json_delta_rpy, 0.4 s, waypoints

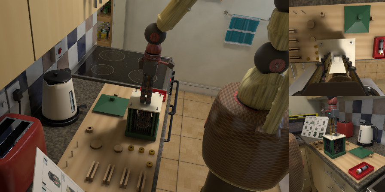R 459 147 1109, 1 0 -100, 26 -97 0, 40. Camera 115 1074 1738, 30 -79 -54, -90 -42 11

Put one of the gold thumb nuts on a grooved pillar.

{"arm": {"position": {"x": 0.0, "y": 0.0, "z": 16.0}, "rotation": {"roll": 0.1, "pitch": 0.1, "yaw": 0.1}}}
